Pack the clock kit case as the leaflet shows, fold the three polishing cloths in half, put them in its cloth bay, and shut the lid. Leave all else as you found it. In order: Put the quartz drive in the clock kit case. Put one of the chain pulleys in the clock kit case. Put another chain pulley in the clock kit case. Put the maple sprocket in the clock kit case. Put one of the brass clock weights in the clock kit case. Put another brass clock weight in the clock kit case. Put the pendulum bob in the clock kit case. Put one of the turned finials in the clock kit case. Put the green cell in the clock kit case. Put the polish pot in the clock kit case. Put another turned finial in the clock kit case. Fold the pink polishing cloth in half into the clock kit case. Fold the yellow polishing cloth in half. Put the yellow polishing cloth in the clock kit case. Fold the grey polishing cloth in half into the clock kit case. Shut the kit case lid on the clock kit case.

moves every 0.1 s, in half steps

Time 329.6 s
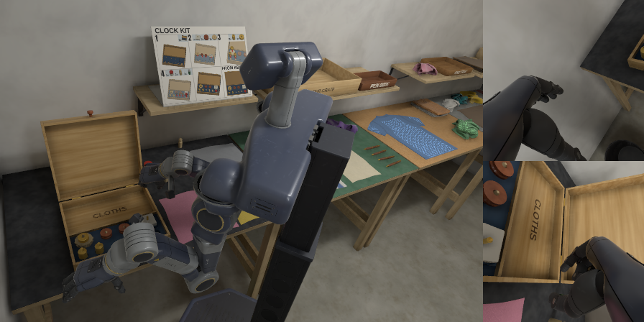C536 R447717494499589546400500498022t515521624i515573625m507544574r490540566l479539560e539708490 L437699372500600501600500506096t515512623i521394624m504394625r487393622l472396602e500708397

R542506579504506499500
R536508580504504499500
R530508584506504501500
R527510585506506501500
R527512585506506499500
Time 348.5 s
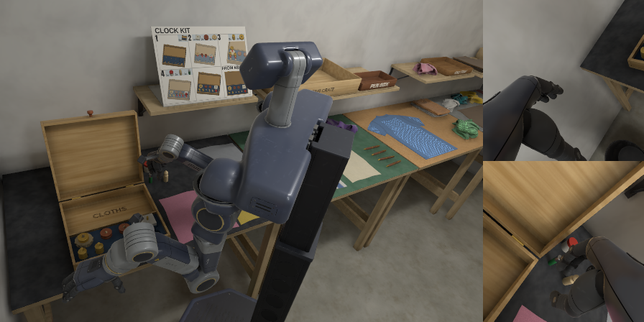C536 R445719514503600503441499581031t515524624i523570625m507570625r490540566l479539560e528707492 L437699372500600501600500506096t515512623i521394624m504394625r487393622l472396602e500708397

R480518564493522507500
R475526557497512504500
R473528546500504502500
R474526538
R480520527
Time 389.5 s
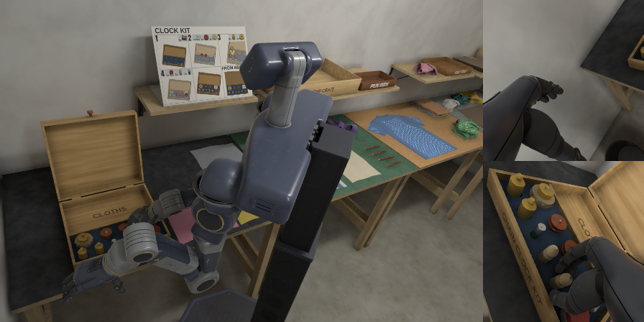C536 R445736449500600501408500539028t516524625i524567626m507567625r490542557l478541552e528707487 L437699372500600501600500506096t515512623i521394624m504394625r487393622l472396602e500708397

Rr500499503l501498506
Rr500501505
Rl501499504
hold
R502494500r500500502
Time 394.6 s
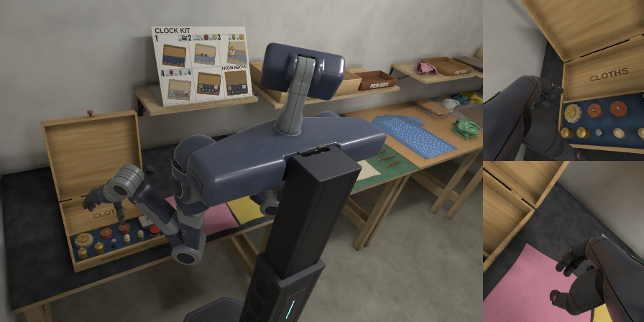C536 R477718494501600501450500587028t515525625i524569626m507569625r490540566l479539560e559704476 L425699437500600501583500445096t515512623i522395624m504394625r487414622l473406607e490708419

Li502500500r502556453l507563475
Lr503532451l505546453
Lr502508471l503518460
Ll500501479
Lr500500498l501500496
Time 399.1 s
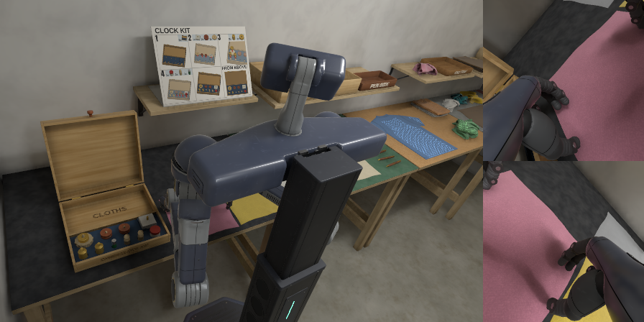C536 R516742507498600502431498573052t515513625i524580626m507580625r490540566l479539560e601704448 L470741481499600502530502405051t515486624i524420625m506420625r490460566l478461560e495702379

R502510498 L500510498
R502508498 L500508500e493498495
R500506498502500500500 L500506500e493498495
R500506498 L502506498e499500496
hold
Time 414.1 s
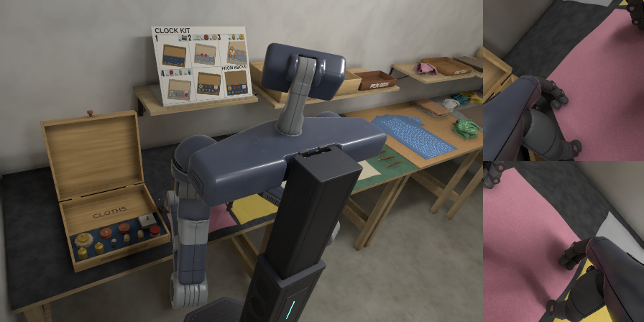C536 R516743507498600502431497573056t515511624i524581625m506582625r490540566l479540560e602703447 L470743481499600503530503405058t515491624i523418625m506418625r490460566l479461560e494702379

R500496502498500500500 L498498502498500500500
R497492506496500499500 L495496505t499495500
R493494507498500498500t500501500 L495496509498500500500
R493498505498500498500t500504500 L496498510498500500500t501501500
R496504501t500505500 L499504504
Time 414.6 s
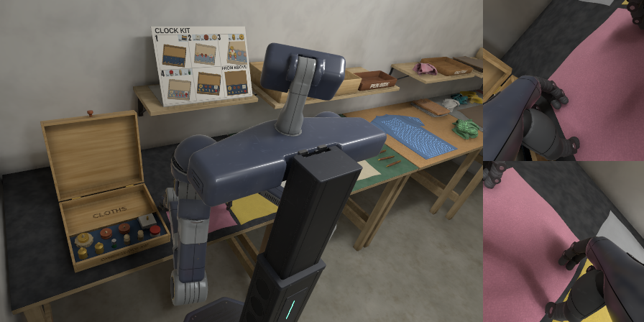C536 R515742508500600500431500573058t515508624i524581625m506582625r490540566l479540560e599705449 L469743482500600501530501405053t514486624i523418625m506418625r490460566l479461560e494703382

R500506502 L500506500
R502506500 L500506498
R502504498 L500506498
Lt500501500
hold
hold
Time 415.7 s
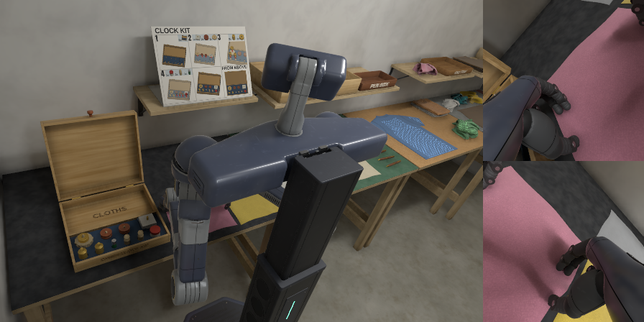C536 R515743508500600500431500573036t515519625i524570626m506569625r490540566l479540560e599705449 L469743482500600501530501405040t515485624i523431625m506429625r490460566l479461560e494703382

R498504502t500501500i500499500m500501500 Lt501488499i500502500m500502499r500500497l500500497
Rt500506499i500496500m500499500r500500499l500500499 Lt501485498i500503499m500503498l501500497
Rt501512498i500495499m500497499r500500497l500500497 Lm500503499r500500497
Rt501514498i499494499m500495499 Lt501486498i500503499m500503499r500500497l501499498
Rt501512498i499494499m500495499r500500497 Lt501488498m500502500l500500498
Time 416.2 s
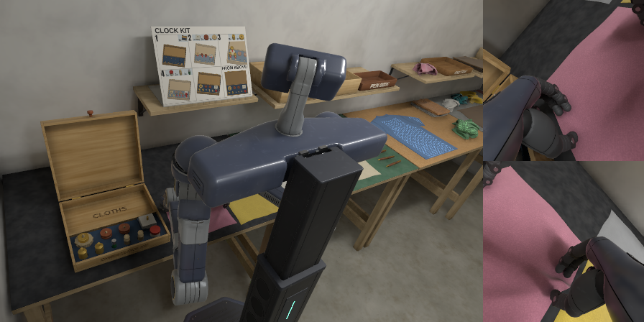C536 R515743508500600500431500573023t515527623i523565625m506566624r490540563l479540557e599705449 L469743482500600500530500405030t515479624i523434624m506432624r490460562l479460556e494703382

Ri499495499m500496499r500500497l501501498 Lt500501501i500498501m500498502r500500502l500500502
Rt500505499i500495499m500496499l501501498 Lt500499500r500500505l500501504
Rt500503500i500495499r500500497l501501498 Lt500495500i500500501m500500501r500500503l500500503
Rt500501500m500498500r500500497l500500498 Lt500495500m500502500r500500502l500500502
Rt500499501i500497500m500499501l500500498
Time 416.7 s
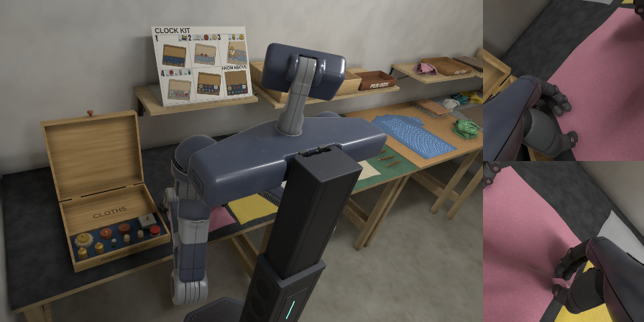C536 R515743508500600500431500573012t516534622i523561624m506561623r490540559l479541554e599705449 L469743483500600501530501405030t515478624i524433625m506432625r490460565l479461559e494703382

Rt500498501r500501498l500500498
R500500500 L500500500500500500500t501491498i500503499m500504499r500500498l500500498
Rt499500500i500497500m500499500r499502500l500501500 Lt501487498i500505499m500505499r500500497
Rm500498500l500500501 Lt501489498l501500497
Rr500501501 Lt500494499i499504499m500503499r500500497l501499497
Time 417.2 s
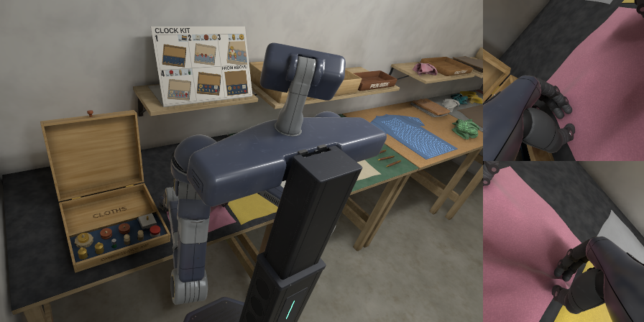C536 R515743508500600500431500573012t515532623i523559625m506559624r490542558l478541553e599705449 L469743483500600500530500405013t516466623i524438624m506438624r490460563l479461557e494703383

Rt500501500i500498499r500500501 Lt500496499i499503499m500503499r500500497
Rt500500501i500498500r500500501l501500501 Lt499507502i500495501m500495501r500500502l500500503
R500504498502500500500t500499501i500499500r500499502l501499502 L502502498502500500500r500500505l500500503
Rt500498501m500501501r500499502 L502502498502500502500
Rt500499500i500499500m500500501r500499503l500499502 L500502498t500505501m500498501l500500502
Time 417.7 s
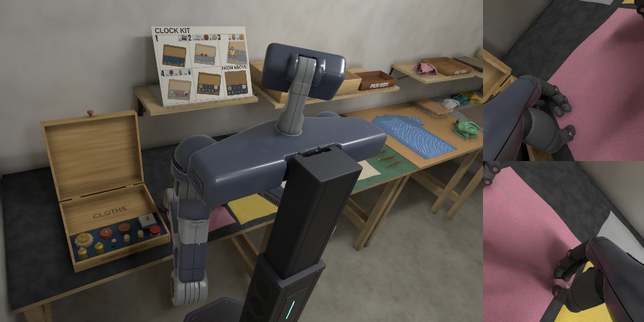C536 R515743508500600501431499573011t515533624i524558625m506559625r490541561l479540555e599705449 L469743483499600501530502405020t515469624i523434625m506434625r490460566l479460558e494703382

R502504498l500500502 L500502498500500500500t500505501
Rr500500502 Lt500506501
Lt500506501
Rt500502500i500498500m500499500r500500501l500500501 Lt500498501i500504500m500504500
Rt501506499i499496499m500497499r500500499l500500499
Rt501509498i499495498m500496498r500500497l500500498 Li500504500m500505500
Ri499494498m500495498 Lt500495500i500504500m500505500
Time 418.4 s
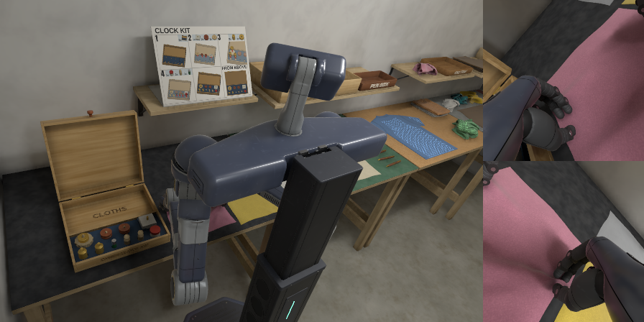C536 R515743508499600501431499573005t516537623i523557625m506556624r490541562l478540556e599704449 L469743483500600502530502405016t515469625i523438625m506438625r490460566l479461560e494703382

Rr500500497l501501498 Lt500495500i500504500m500504500
Rt500504499r500500497l501501498 Lt500494500i500504500m500505500
Ri499495499l501501498 Lt500498499i500505500m500505500
Rt500505499r500501497l500501498 Li500504500m500505500
Rm500497499l500500498 Li500505500m500505500
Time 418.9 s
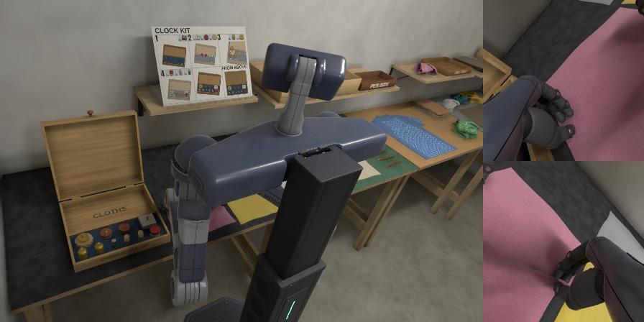C536 R515743508499600501431499573002t516538623i523555625m506555624r490541558l479541553e599704449 L469743482500600501530501405008t515467625i523444625m506445625r490460566l479461560e494703382

Ri499494498l500501498 Li500505500m500505500
Rt500506498m500496499r499501499 Li500505500m500505500
Rl500501499 Li500505500m500505500
Rr499501499 L500504500t500498500i500505499m500505500
Lt500493499i499502499m500502499r500500499l500500499
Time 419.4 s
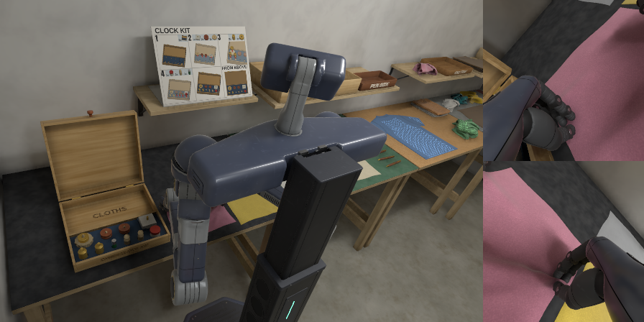C536 R515743508499600501431499573001t516538623i523555625m507555624r490542556l478542551e599704449 L469743483500600502530502405002t515468624i524451625m506451626r490460566l479461560e494703382

Lt501489497i499504498m500504497r500500497l500500498
Rr500501500 Lt501485496i499504499m499505497l501500497
Lr500500497
Lr500500497l501500497
Lr500500497
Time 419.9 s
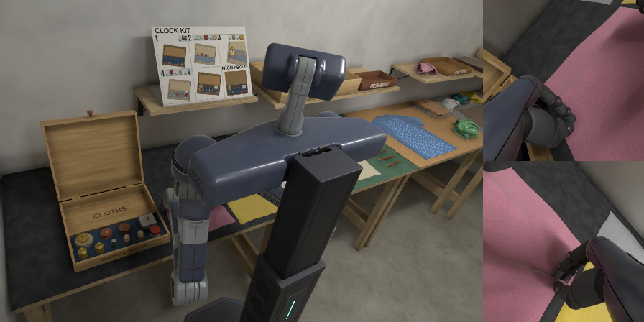C536 R515743508499600501431499573001t516538623i523554625m507555624r490543556l478542551e599704449 L469743482500600501530501405000t515463624i523454624m505455624r491460562l479460556e494703382

Lr500500497l500500498
Lr500500497l500500498
Ll500500498
hold
L500496500t501498500i501495502m501494502
L500486500t500520503i504474505m502471505r499500503l500500503
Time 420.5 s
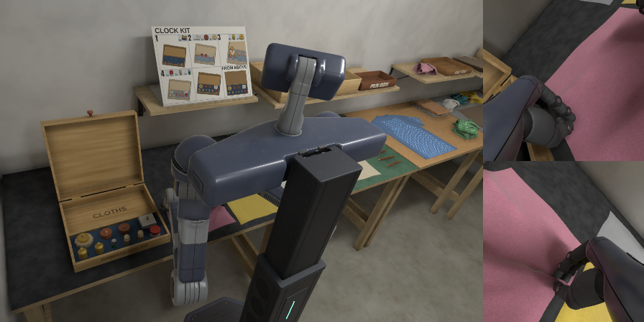C536 R515743508499600501431499573001t516538623i523554625m507555624r490543556l478542551e599704449 L469743482500600501530501405000t515462624i524451625m506451625r491460559l479460553e494703382

L500480500t500539502i502452502m501455503r500500504l500501503
L500480500t500541500i499453499m500456500r500501504
L500486500t500530498i498471498r500500502l500500502
L502494500i498482496m499484497r500500502l500500502
hold
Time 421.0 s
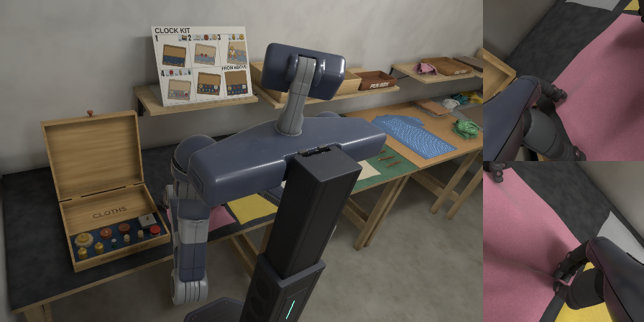C536 R515743508499600501431499573001t516538623i523554625m507555624r490543556l478542551e599704449 L469739483500600501530502405089t515507624i524405627m506401626r490461564l479461557e494703383

L504500499i500492498m500496499r500500502l500500502
L504500499t500501500
L504498501498500500500
L504498501r500499501
hold
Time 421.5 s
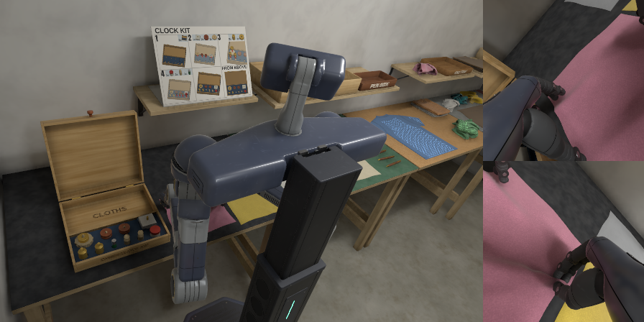C536 R515743508499600501431499573001t516538623i523554625m507555624r490543556l478542551e599704449 L470739483500600501530501405095t515508624i524398626m506398625r491460565l478461559e494704383

L504500499
hold
L504500499
hold
L504498501
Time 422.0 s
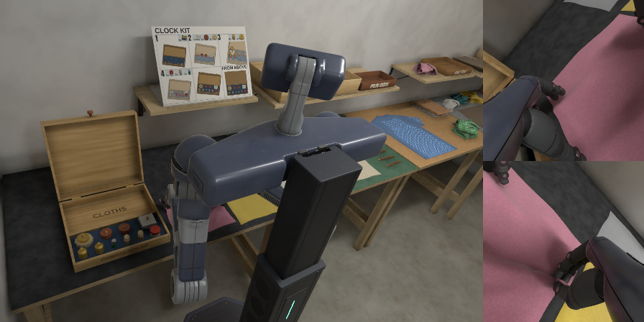C536 R515743508499600501431499573001t516538623i523554625m507555624r490543556l478542551e599704449 L470740483500600501530501405095t515508624i524398626m506398625r491460566l478461559e494703383

L504498501
hold
L504500499
hold
hold
L502498500
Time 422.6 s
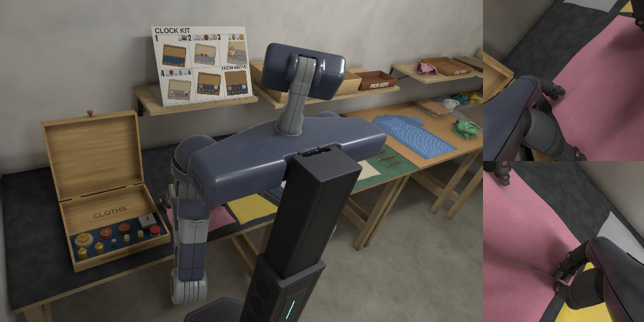C536 R515743508499600501431499573001t516538623i523554625m507555624r490543556l478542551e599704449 L471739483500600501530501405095t515508624i524398626m506398625r491460566l478461559e493703383

L504498501
hold
L502500498
hold
hold
L500506502
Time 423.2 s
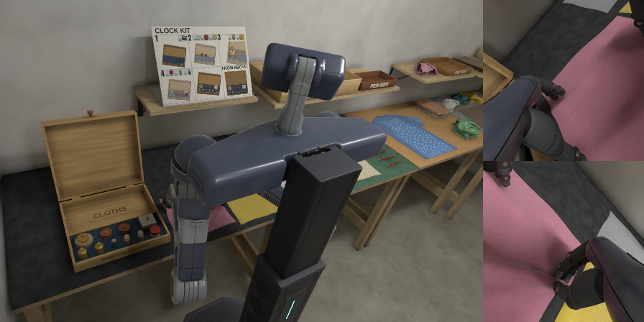C536 R515743508499600501431499573001t516538623i523554625m507555624r490543556l478542551e599704449 L471739483500600501530501405095t515508624i524398626m506398625r491460566l478461559e493703383

L497512504
L498514502
L500514498
L503512496
L503510496
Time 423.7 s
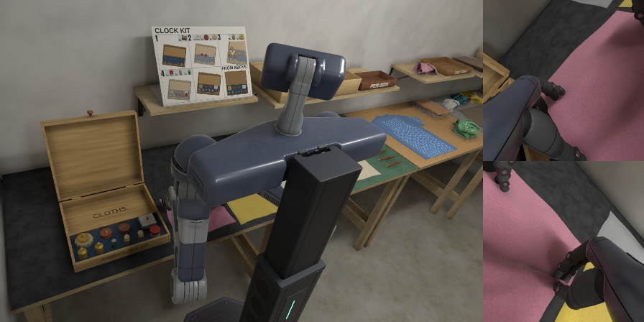C536 R515743508499600501431499573001t516538623i523554625m507555624r490543556l478542551e599704449 L471743484500600501530501405095t515508624i524398626m506398625r491460566l478461559e493703383

hold
hold
L502502498t500495500i500502500m500504500
Lt500494500i500503500m500505500
hold
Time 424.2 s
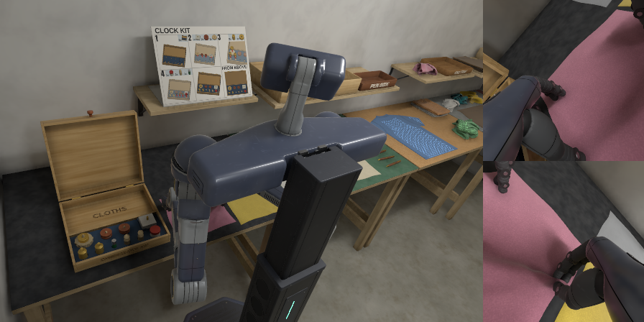C536 R515743508499600501431499573001t516538623i523554625m507555624r490543556l478542551e599704449 L471743484500600501530501405090t515505624i524401626m506400625r491460566l478461559e493703382

Lt500494500i500503499m500505500
Lt500493500i500504499m500506500
Lt500493501i500504500
Lt500493500i500506500m500506500
Lt500493500i500507500m500506500
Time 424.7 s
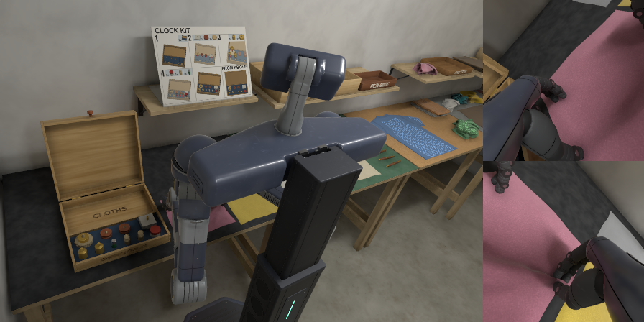C536 R515743508499600501431499573001t516538623i523554625m507555624r490543556l478542551e599704449 L471743483500600501530501405078t515499624i524408625m506404625r491460566l478461559e493703382

hold
Lt500493500i500506500m500506500
Lt500493501i500506501m500506501
Li500506501
Lt501494500i500505500m500505500
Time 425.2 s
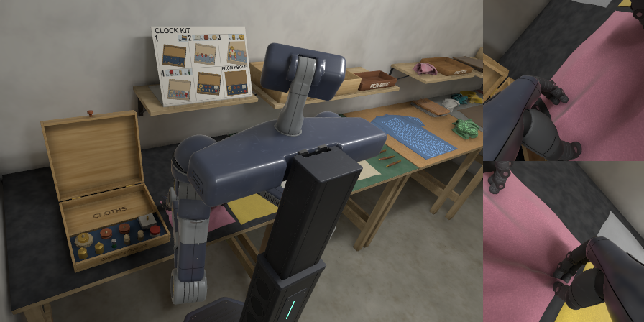C536 R515743508499600501431499573001t516538623i523554625m507555624r490543556l478542551e599704449 L471743484500600501530501405065t514493625i524416626m506409625r491460566l478461559e493703382

Lt501496500m500505500
Li500504500m500505500
Lt500495500i500505500m500505500
Li500505500
Li500505500m500505500
Lt501495500i500505500m500505500
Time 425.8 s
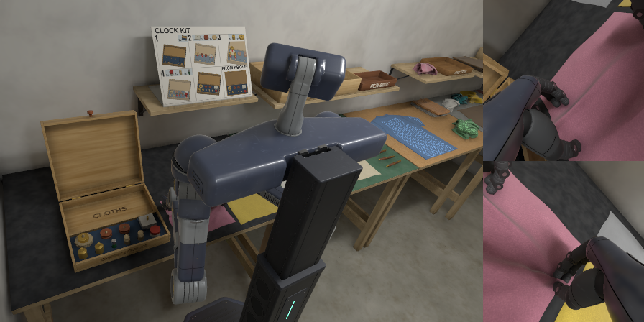C536 R515743508499600501431499573001t516538623i523554625m507555624r490543556l478542551e599704449 L471743484500600501530501405058t514490624i524421626m506414625r491460566l478461559e493703383

Li500505500m500505500
Lt501495500i500506500m500505500
Lt500495500m500505500
Li500507499m500505500
Lt500495500i500507499m500505500
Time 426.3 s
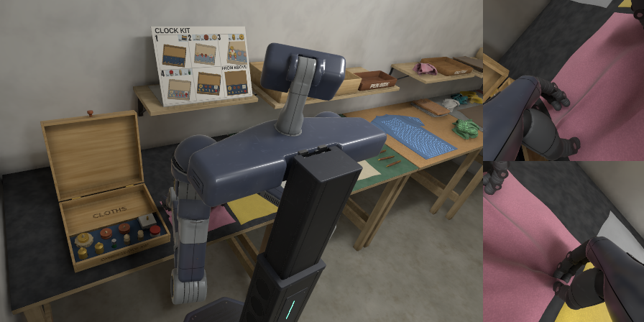C536 R515743508499600501431499573001t516538623i523554625m507555624r490543556l478542551e599704449 L471743484500600501530501405049t515487624i524424626m506422625r491460566l478461559e493703383

Li500507499m500505500
Lt500495500i500505500m500505500
Lt500495500i500504500m500505500
Li500504500m500505500
Lt500494500i500505500m500505500
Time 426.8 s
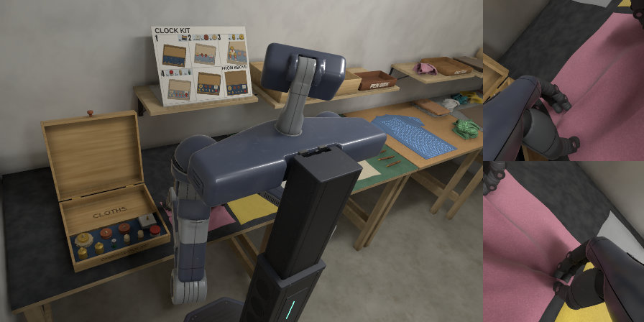C536 R515743508499600501431499573001t516538623i523554625m507555624r490543556l478542551e599704449 L471743483500600501530501405041t515486625i524433625m506427625r491460566l478461559e493703383

Lt500494500m500505500
Lt500494500i500504500m500506500
Lt500493499i500505500
Lt501493499m500506499
Lt501493500i499505500m500507499
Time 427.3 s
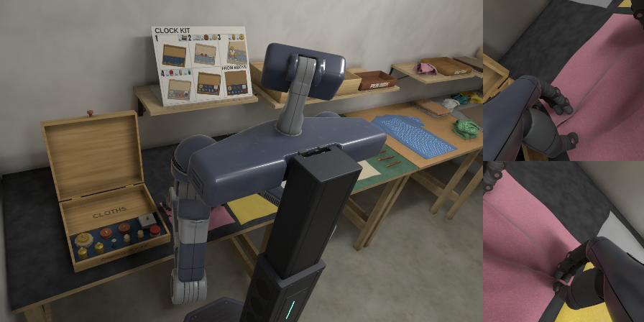C536 R515743508499600501431499573001t516538623i523554625m507555624r490543556l478542551e599704449 L471743484500600501530501405028t515479624i524440625m506430626r491460566l478461559e493703383

Li499505500m500502499
Lt500496500i500505500
Lt500494500i500506500
Lt500494500i500506500m500499500
Lt500494500i500507499
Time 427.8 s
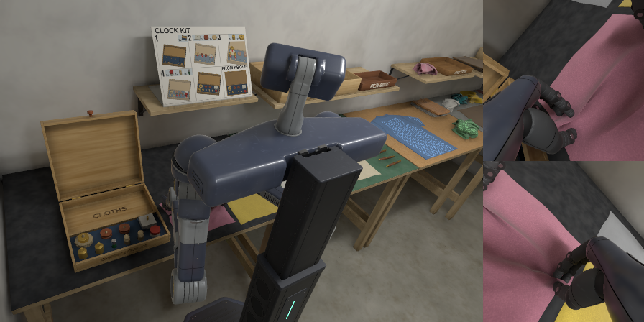C536 R515743508499600501431499573001t516538623i523554625m507555624r490543556l478542551e599704449 L471743484500600501530501405019t515473625i524445627m506432625r491460566l478461559e493703383

Lt500493499i499508498
Lt500492499i499507498
Lt500496499i499504499
Lt501493499m500502500
Lt501488497i498506498m500505499r499500497l501499498
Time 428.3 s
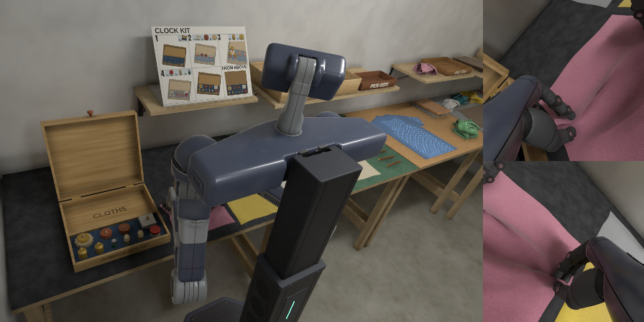C536 R515743508499600501431499573001t516538623i523554625m507555624r490543556l478542551e599704449 L471743484500600501530501405015t515471625i525450626m506432625r491460566l478461559e493703383

Lt501486496i498507497m500506498
Lt501486496l501499497
Lr500500497
Lm500501500l500500498
Lr500500497l500500498
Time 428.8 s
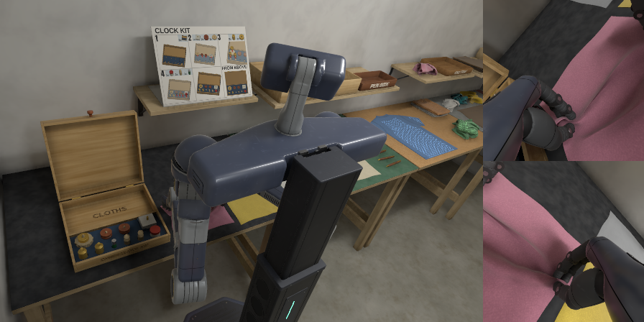C536 R515743508499600501431499573001t516538623i523554625m507555624r490543556l478542551e599704449 L471743484500600501530501405006t515465624i525450625m506438623r490460562l479460556e493703383

Lr500500497l500500498
Ll500499498
Lr500499497l500499498
Ll500499498
Ll500499498
Lr500499499
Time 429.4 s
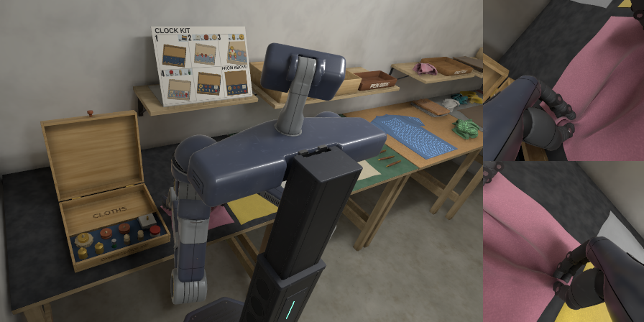C536 R515743508499600501431499573001t516538623i523554625m507555624r490543556l478542551e599704449 L471743484500600501530501405006t515465624i525450625m506438624r490459557l478458552e493703383

hold
Lr500499499
Lr500499499
hold
Lr500499499
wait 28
R502496498 L500498498
R502488498 L500490498
R500476502 L498478500
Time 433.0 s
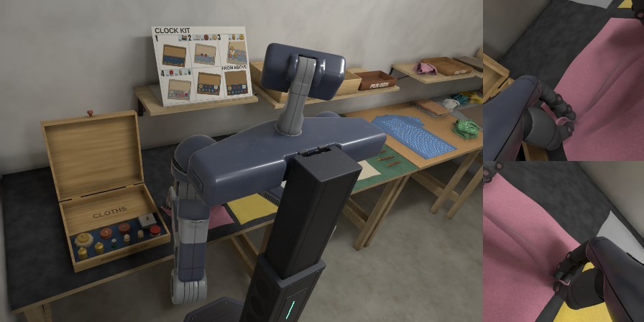C536 R515742508500600501431499573001t516538623i523553625m507554624r490543556l478542551e599705449 L471742484500600501530501405004t515463623i525450625m506438624r490457556l478458551e493703383

R497466504m499496499 L496468501m500501500
R495462505 L493464505
R493462507 L493466507
R490460511498498500500t500507498i500495499 L491466509
R490462511 L491466509i497507497
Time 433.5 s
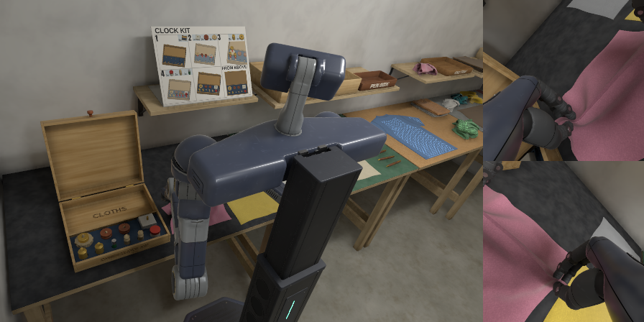C536 R513733510500600500431500572001t516538623i523553625m506554625r490543556l478542551e595706453 L469734485500600501530501405003t515462623i525450625m506439624r490457556l478458551e494705388

R490462511m500496498 L491466509500498500500
R490464511t500508498i499495498 L489466508
R490464511 L489466508
R491462509m500495498 L489466508
R489462508t500509497 L489466508
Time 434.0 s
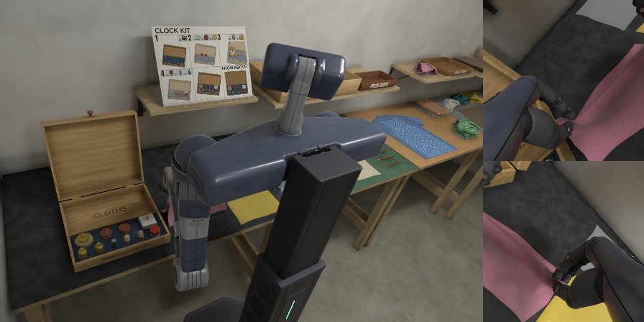C536 R510723513500600500431500572000t516538624i524552625m506554625r490543556l478542551e588708460 L466724488500600501531501405003t514462623i525450625m506439624r490457556l478458551e494707396

R489464508 L487466508500498500500
R486464510 L487466508
R486464510500498500500 L485468508
R485464508 L485468508
R485464508 L485468506
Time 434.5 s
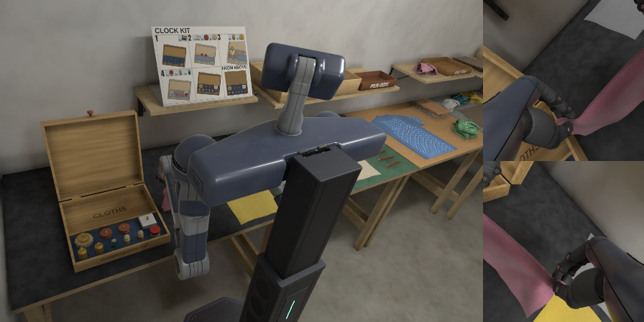C536 R506713516500600500430500572000t516538624i524553625m507554625r490543556l478542551e579708468 L462716491500600501532501405003t514462623i525450625m506439624r490457556l478458551e493708407

R485466508i498494498 L485468506500498500500
R485466508 L483468505
R487470506 L485472506
R489474504i499494498 L489478504
R493480503 L491484503
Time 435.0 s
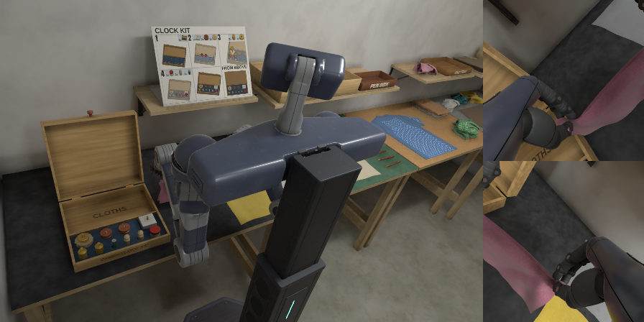C536 R502705518500600500430500572000t516538624i523552625m507553625r490543556l478542551e570707475 L458708493500600501533501406003t514462623i525450625m506439624r490457556l478458551e492708417

R496486501 L494486501
hold
R500498500m499495498
hold
hold
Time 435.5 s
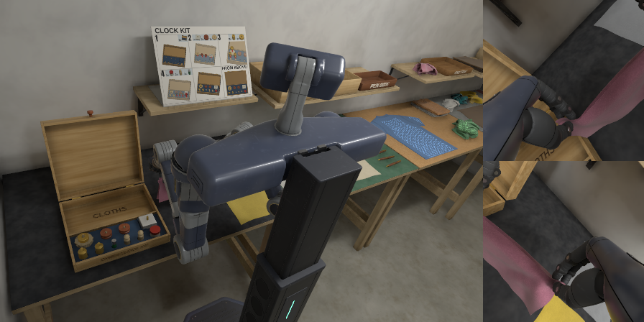C536 R501703518500600500430500572000t516537624i524552625m506553625r490543556l478542551e569707477 L457706493500600501533500406003t514462623i525450625m506439624r490457556l478458551e491708419

hold
hold
hold
hold
hold
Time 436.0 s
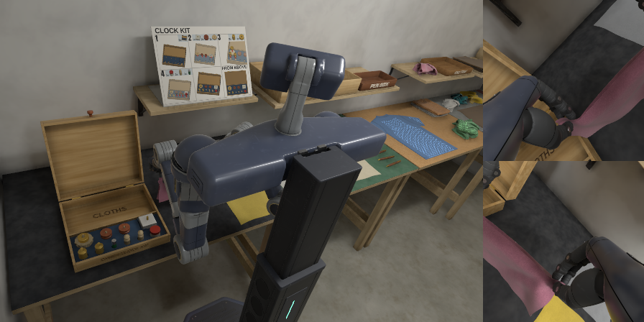C536 R501703519500600500430500572000t516537624i524552625m506553625r490543556l478542551e569707477 L457706493500600501533500406003t514462623i525450625m506439624r490457556l478458551e491708419

hold
hold
R493496495500498500500 L491496495
R483492489 L481494489
R471488481 L471492481500498500500
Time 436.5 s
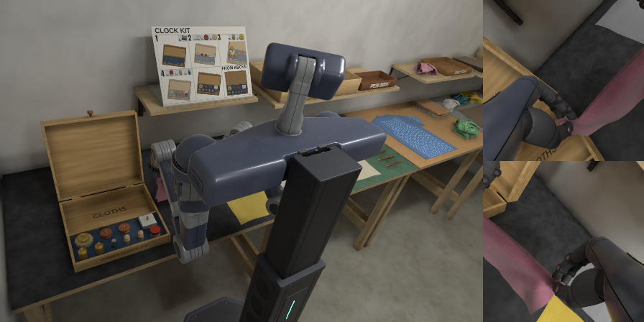C536 R499702518499600500430500571000t516537624i524552625m506553625r490543556l478542551e567706478 L455706492500600501533500406003t514462623i525450625m506439624r490457556l478458551e491708420

R463486478500498498500 L461488478
R457484475502496500500 L455488475500498500500
R456486473 L456490473
R456490471500498500500 L454492471500498502500
R456494471500496500500 L454494471500496502500
